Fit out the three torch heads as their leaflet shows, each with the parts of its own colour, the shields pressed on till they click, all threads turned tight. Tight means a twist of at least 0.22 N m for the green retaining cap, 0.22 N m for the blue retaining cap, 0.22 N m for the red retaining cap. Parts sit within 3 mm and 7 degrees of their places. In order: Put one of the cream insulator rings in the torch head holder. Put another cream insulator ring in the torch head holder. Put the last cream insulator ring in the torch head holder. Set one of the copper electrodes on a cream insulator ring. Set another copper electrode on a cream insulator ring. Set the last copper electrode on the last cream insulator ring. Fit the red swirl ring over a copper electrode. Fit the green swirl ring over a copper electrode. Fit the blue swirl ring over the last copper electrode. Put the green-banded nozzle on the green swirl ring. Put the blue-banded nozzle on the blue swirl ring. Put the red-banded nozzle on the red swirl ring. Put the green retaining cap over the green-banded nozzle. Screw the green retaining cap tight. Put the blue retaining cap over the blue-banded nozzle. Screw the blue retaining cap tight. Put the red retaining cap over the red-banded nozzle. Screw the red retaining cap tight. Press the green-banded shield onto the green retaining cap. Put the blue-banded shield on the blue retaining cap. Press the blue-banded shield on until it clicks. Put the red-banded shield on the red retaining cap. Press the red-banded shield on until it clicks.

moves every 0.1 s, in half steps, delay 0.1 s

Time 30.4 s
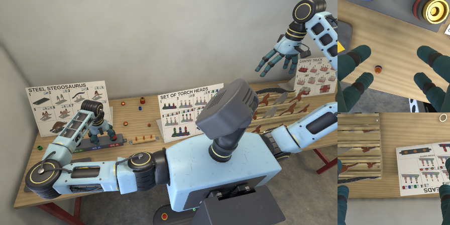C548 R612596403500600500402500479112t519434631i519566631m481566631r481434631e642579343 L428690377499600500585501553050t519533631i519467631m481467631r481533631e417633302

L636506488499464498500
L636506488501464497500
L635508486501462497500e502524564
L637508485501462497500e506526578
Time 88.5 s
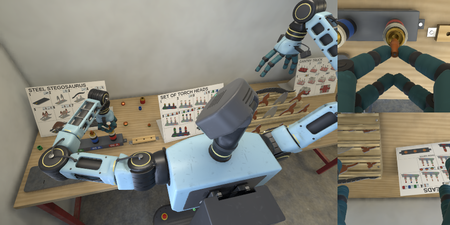C548 R612596403500600500402500479112t519434631i519566631m481566631r481434631e642579343 L429687392500600500598500522004t519511630i519491630m481494628r481506628e417637316

L503498498
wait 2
L502500499
L502502499
L502506499
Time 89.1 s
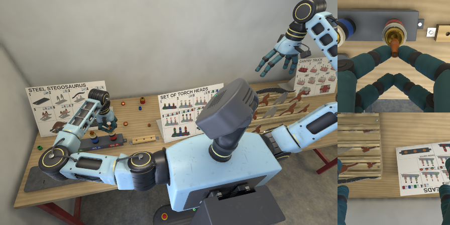C548 R612596403500600500402500479112t519434631i519566631m481566631r481434631e642579343 L429687392500600500598500522004t519511630i519491630m481494628r481506628e417637316

L502508499
L501512497
L501512497
L501512497
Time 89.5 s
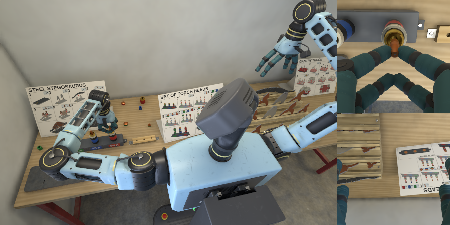C548 R612596403500600500402500479112t519434631i519566631m481566631r481434631e642579343 L429689392500600500598500522004t519511630i519491630m481494628r481506628e417637316

L502508499
L502506499
L502506499
L501506497
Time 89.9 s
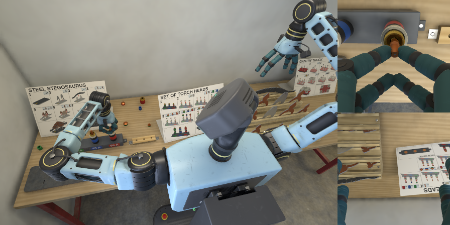C548 R612596403500600500402500479112t519434631i519566631m481566631r481434631e642579343 L429691392500600500598500522004t519511630i519491630m481494628r481506628e417638316

L501508497
L501510497
L502510499
hold
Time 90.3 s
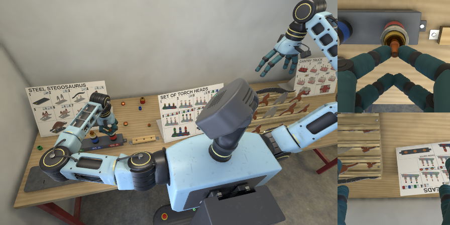C548 R612596403500600500402500479112t519434631i519566631m481566631r481434631e642579343 L429693392500600500598500522004t519511630i519491630m481494628r481506628e417638316

hold
L501498497
L501498497
Lt500490496i500516493m500511495r500489495
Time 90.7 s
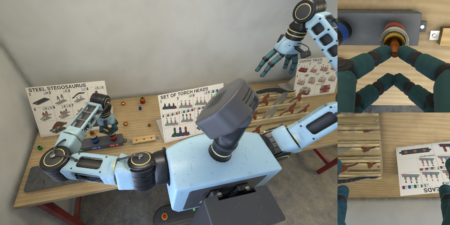C548 R612596403500600500402500479112t519434631i519566631m481566631r481434631e642579343 L429693392500600500598500522004t519511630i519491630m481494628r481506628e417638316

Lt500495498i500507497m500505498r500495498
Lt500501500i500499500m500499500r500501500
Lt500503500i500498500m500497500r500503500
Lt500505500i500496500m500496500r500504500
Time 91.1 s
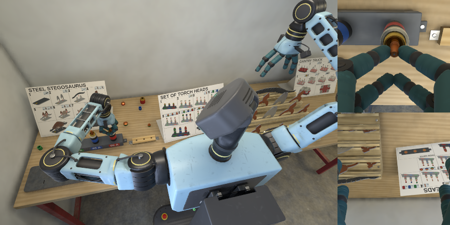C548 R612596403500600500402500479112t519434631i519566631m481566631r481434631e642579343 L429693392500600500598500522006t519512630i519489631m481494629r481507629e417638316

Lm500496500r500504500
Lt500502500i500495500m500496501r500504501
Lt500501500m500495501r500505501
Li500497500m500494502r500505502
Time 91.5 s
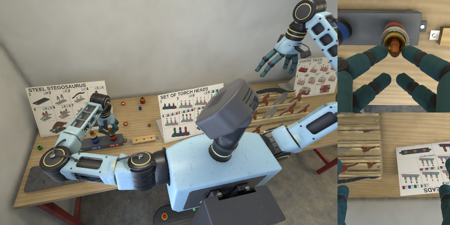C548 R612596403500600500402500479112t519434631i519566631m481566631r481434631e642579343 L429693392500600500598500522015t519516630i519485631m481489629r481511629e417638316

Lt500501501r500505502
Lm500496501
Li500499500r500503501
hold
hold
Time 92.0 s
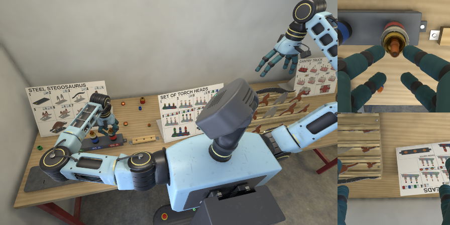C548 R612596403500600500402500479112t519434631i519566631m481566631r481434631e642579343 L429693392500600500598500522019t519517631i519483631m481483631r481517631e417638316

L502472499t500508500i500492500m500492501r500508500
L508448497
L543442493m500493500
L584456489
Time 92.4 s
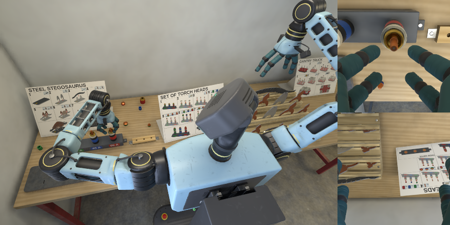C548 R612596403500600500402500479112t519434631i519566631m481566631r481434631e642579343 L429689392500600500598500522030t519523631i519477631m481478631r481522631e417638316

L616476487e504498531
L627490484e507500539
L631500484
L631504484
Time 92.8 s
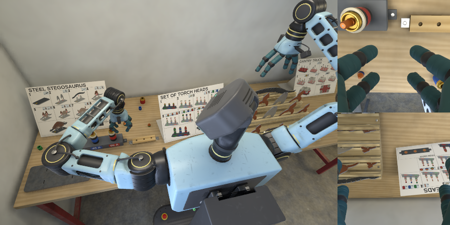C548 R612596403500600500402500479112t519434631i519566631m481566631r481434631e642579343 L449684390499600500598501522035t519525631i519474631m481474631r481525631e417637320

L631510484
L630512482
L630516482
L630520482
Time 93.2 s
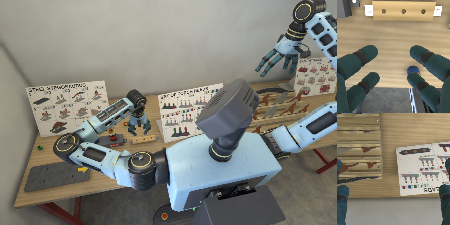C548 R612596403500600500402500479112t519434631i519566631m481566631r481434631e642579343 L473685388499600500598501522035t519525631i519474631m481474631r481525631e420640331

L629524483
L627530484e555524586
L624538484
L620548485
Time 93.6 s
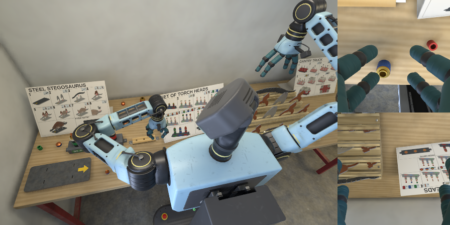C548 R612596403500600500402500479112t519434631i519566631m481566631r481434631e642579343 L496690386499600500598501522035t519525631i519474631m481474631r481525631e428645347

L608564485
L592578486
L563582489501500497500
L536574493
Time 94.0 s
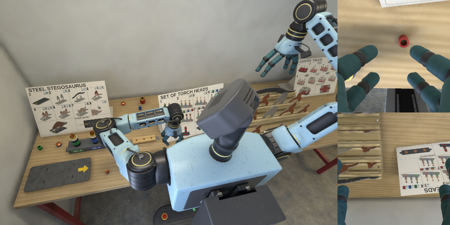C548 R613596403500600500402500479112t519434631i519566631m481566631r481434631e642579343 L514702384499600499598501522035t519525631i519474631m481474631r481525631e441651359

L514548496
L503522498
hold
hold
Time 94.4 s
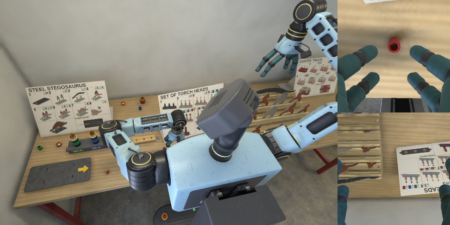C548 R612596403500600500402500479112t519434631i519566631m481566631r481434631e642579343 L518710383500600499598500522035t519525631i519474631m481474631r481525631e445656361

L499500498
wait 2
L498500497
L496500498
hold
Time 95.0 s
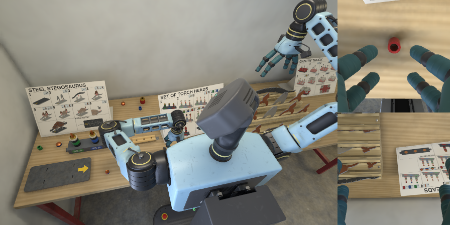C548 R613596403500600500402500479112t519434631i519566631m481566631r481434631e642579343 L517710383500600500598500522035t519525631i519474631m481474631r481525631e445656360

hold
hold
L502512489
L505528482
L506544477
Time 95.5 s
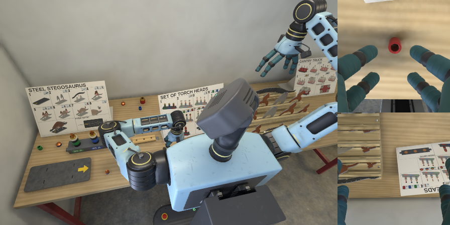C548 R613596403500600500402500479112t519434631i519566631m481566631r481434631e642579343 L517711383500600500598500522035t519525631i519474631m481474631r481525631e444656360

L504552478
L503552483
L502546492
L499530496
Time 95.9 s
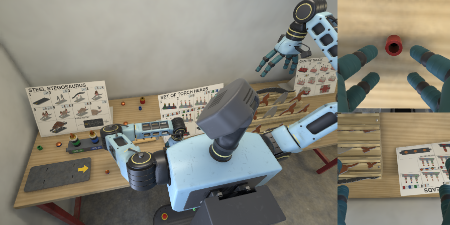C548 R613596403500600500402500479112t519434631i519566631m481566631r481434631e642579343 L518719380500600500598500522035t519525631i519474631m481474631r481525631e445660359

hold
hold
hold
Lt500493500i500506500m500506500r500494500
Lt500488500i500512500m500512500r500489500
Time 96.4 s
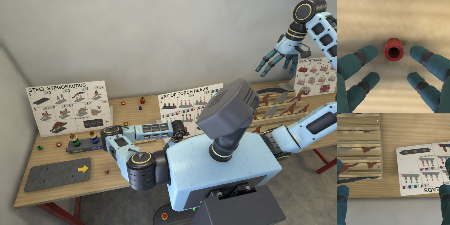C548 R612596403500600500402500479112t519434631i519566631m481566631r481434631e642579343 L518723379500600500598500522035t519525631i519474631m481474631r481525631e445662358

Lt500498499i500503499m500502499r500497499
Lt500495498i500509498m500508498r500491498
Lt500498500i500501500m500501500r500499500
Lt500494499i500507499m500506499r500493499
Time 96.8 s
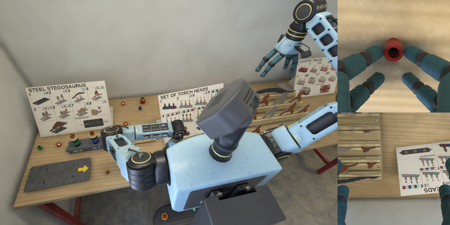C548 R613596403500600500402500479112t519434631i519566631m481566631r481434631e642579343 L518723379500600500598500522020t519518631i519482630m481481630r481518631e445662358

Lt500491497i500511496m500510497r500490496
Lt500490496i500515494m500513495r500487495
Lt500491497r500491496
Lm500505498
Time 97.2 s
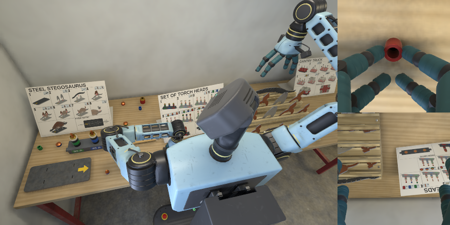C548 R613596403500600500402500479112t519434631i519566631m481566631r481434631e642579343 L518723379500600500598500522016t519515630i519483631m481489629r481510629e445662358

hold
hold
L499474498
L494446499
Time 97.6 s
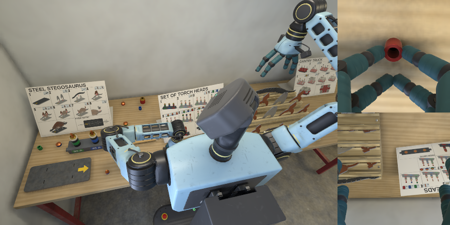C548 R613596403500600500402500479112t519434631i519566631m481566631r481434631e642579343 L518723379500600500598500522015t519515630i519484630m481493627r481506627e445662358

L484414501
L472398502
L452394504
L432400507
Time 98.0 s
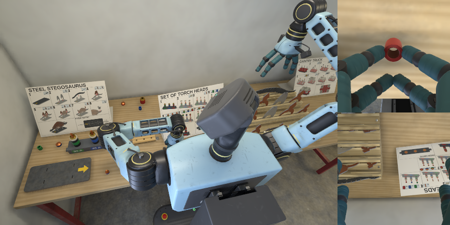C548 R613596403500600500402500479112t519434631i519566631m481566631r481434631e642579343 L516710380500600500598500522015t519515630i519484630m481493627r481506627e443656358

L413412510
L401426514
L392440515
L386450514
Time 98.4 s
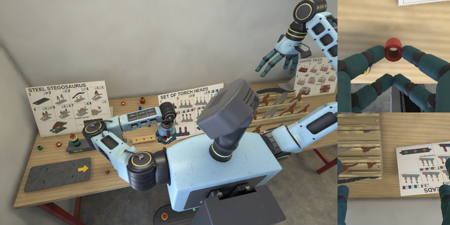C548 R612596403500600500402500479112t519434631i519566631m481566631r481434631e642579343 L502694382501600500598499522015t519515630i519484630m481493627r481506627e432647351

L382458514
L380464515
L379472517
L377476515
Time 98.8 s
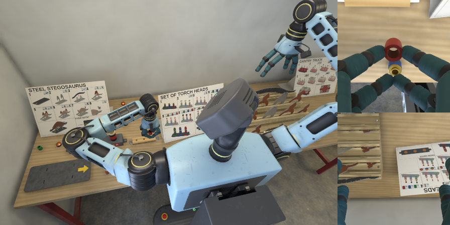C548 R612596403500600500402500479112t519434631i519566631m481566631r481434631e642579343 L482686385501600500598499522015t519515630i519484630m481493627r481506627e422641337

L376482516
L376486516
L376490516
L377494518
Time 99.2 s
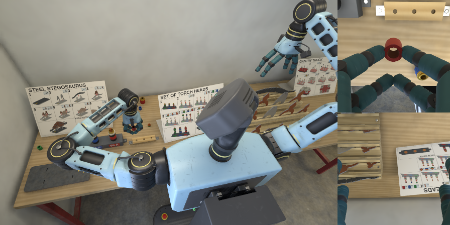C548 R612596403500600500402500479112t519434631i519566631m481566631r481434631e642579343 L460683388501600500598499522015t519515630i519484630m481493627r481506627e418638324

L379498517
L385504515
L406514510
L435522507
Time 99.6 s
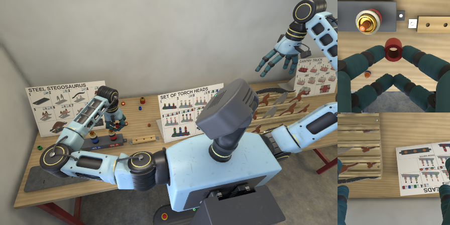C548 R612596403500600500402500479112t519434631i519566631m481566631r481434631e642579343 L438682391501600500598499522015t519515630i519484630m481493627r481506627e417637318

L466518503
hold
L499502498
L501500497
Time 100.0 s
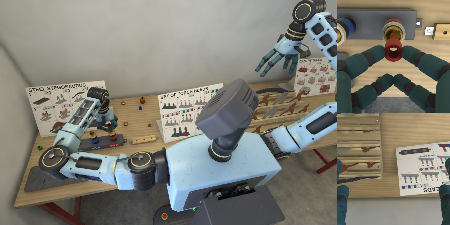C548 R612596403500600500402500479112t519434631i519566631m481566631r481434631e642579343 L429685392501600500598499522015t519515630i519484630m481493627r481506627e417637317

hold
hold
L502502499
L502504499
L502508499
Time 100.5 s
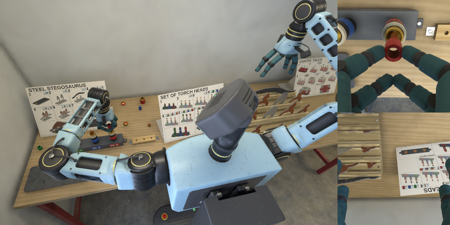C548 R612596403500600500402500479112t519434631i519566631m481566631r481434631e642579343 L429686392500600500598500522015t519515630i519484630m481493627r481506627e417637317

L502512499
L502518499
L502520499
L502520499
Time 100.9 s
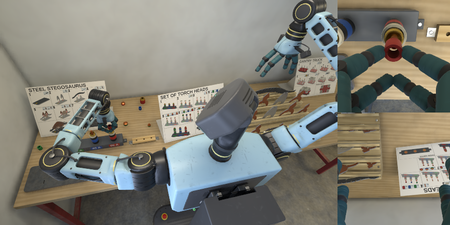C548 R612596403500600500402500479112t519434631i519566631m481566631r481434631e642579343 L429688392500600500598500522015t519515630i519484630m481493627r481506627e417637317

L501518497
L501514497
L502510499
L502504499
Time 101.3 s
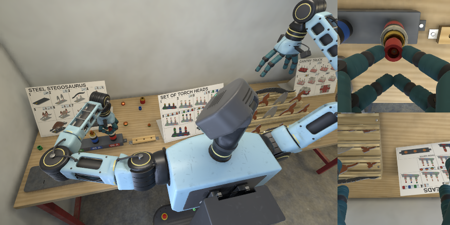C548 R612596403500600500402500479112t519434631i519566631m481566631r481434631e642579343 L429691392500600500598500522015t519515630i519484630m481493627r481506627e417638316

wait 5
L503498498
hold
hold
hold
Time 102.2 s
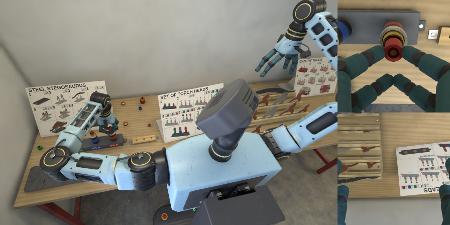C548 R612596403500600500402500479112t519434631i519566631m481566631r481434631e642579343 L430692392500600500598500522015t519515630i519484630m481493627r481506627e417638317

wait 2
L501500497
L501502497
L501504497
L501504497
L501506497
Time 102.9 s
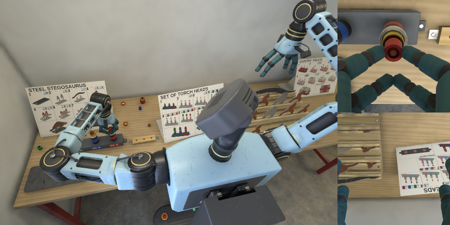C548 R612596403500600500402500479112t519434631i519566631m481566631r481434631e642579343 L430693392500600500598500522015t519515630i519484630m481493627r481506627e417638316

L501506497
L502506499
L502508499
L502510499
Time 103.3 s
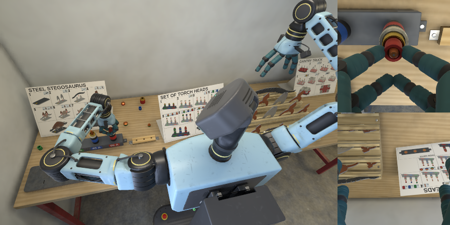C548 R612596403500600500402500479112t519434631i519566631m481566631r481434631e642579343 L429694392500600500598500522015t519515630i519484630m481493627r481506627e417638316

L501508497
L501504497
hold
hold
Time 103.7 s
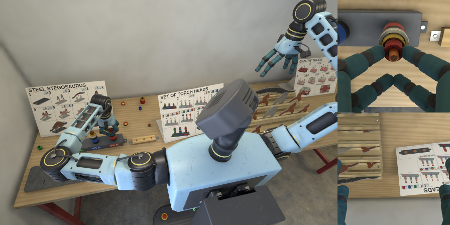C548 R612596403500600500402500479112t519434631i519566631m481566631r481434631e642579343 L429695392500600500598500522015t519515630i519484630m481493627r481506627e417639316

Lt500494498i500510496m500502499r500498499
Lt500498500i500503499m500501500r500499500
Lt500501500i500499500m500499500r500501500
Lt500503500i500497500m500497500r500503500
Lt500505500i500495500m500493501r500507501
Lt500507500i500493500m500490502r500511502
Lt500505500i500496500m500489503r500512503
Lt500502500
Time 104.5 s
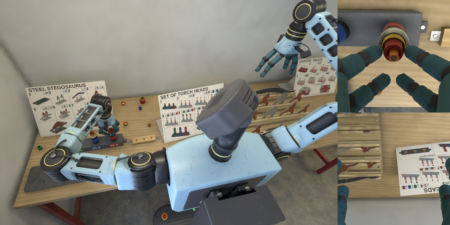C548 R612596403500600500402500479112t519434631i519566631m481566631r481434631e642579343 L429695392500600500598500522024t519520631i519480631m481488628r481511628e417639316

Lm500494502r500506502
Lr500504501
hold
hold
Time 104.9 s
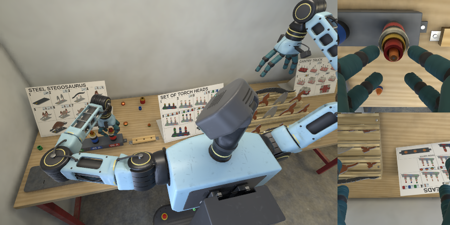C548 R612596403500600500402500479112t519434631i519566631m481566631r481434631e642579343 L429695392500600500598500522030t519523631i519477631m481478631r481522631e417639316

L502480499m500499500
L502460499
L501436497
L501426497
L501430497e499484506
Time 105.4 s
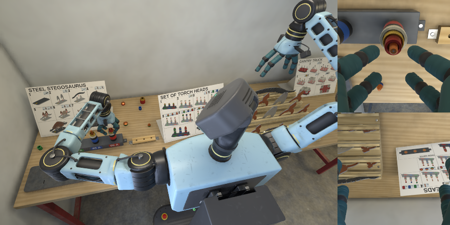C548 R612596403500600500402500479112t519434631i519566631m481566631r481434631e642579343 L429690392500600500598500522030t519523631i519477631m481477631r481523631e417638316

L503444498e500486507
L502466499e500490507
hold
hold
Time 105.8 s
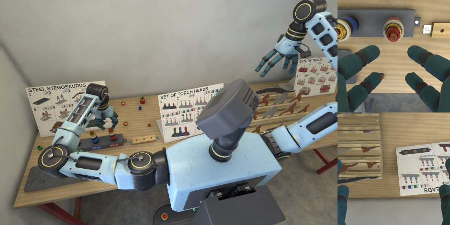C548 R612596403500600500402500479112t519434631i519566631m481566631r481434631e642579343 L430679392500600500598500522030t519523631i519477631m481477631r481523631e417635317

hold
hold
B503501500
B512505500
